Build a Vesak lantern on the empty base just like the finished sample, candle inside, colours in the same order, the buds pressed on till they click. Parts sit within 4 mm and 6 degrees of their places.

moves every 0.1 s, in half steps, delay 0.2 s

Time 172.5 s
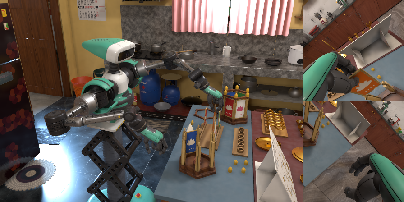C523 R504671508500600500600500494034t515522624i524571625m506571625r490540566l479539560e397637515 L587657584505600498403505525000t516456623i521441625m504443623r490460566l478461559e532612672

L500520500500500498500
L498522502
L500522502
L500520500
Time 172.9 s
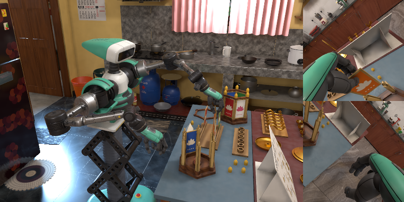C523 R504671509500600500600500494034t515522624i524571625m506571625r490540566l479539560e397637515 L587661584506600498403507525000t516456623i521441625m504443623r490460566l478461559e533613673

L500512500
hold
hold
hold
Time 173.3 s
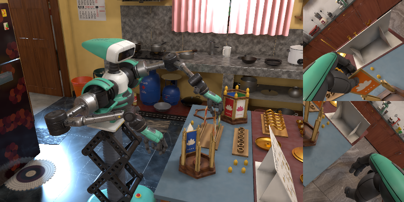C523 R504671509500600500600500494034t515522624i524571625m506571625r490540566l479539560e397637515 L587664584506600498403507525000t516456623i521441625m504443623r490460566l478461559e533615673

L498504500
L498512500
L498516500e500500498
L500514500e498496500
hold
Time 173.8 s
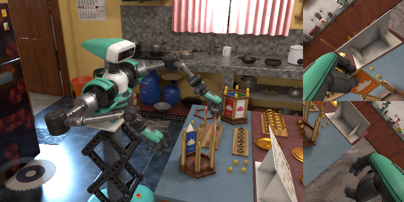C523 R504671509500600500600500494034t515522624i524571625m506572625r490540566l479539560e397637515 L587666584506600498403507525000t516456623i521441625m504443623r490460566l478461559e533615673

hold
hold
L500500500
L500504500
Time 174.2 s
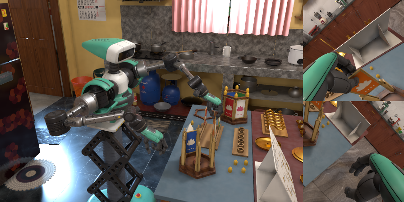C523 R504671509500600500600500494034t515522624i524571625m506572625r490540566l479539560e397637515 L587667584507600498404507525000t516456623i521441625m504443623r490460566l478461559e533614673

L500518500498502500500
L500538502
L499558504
L500574502
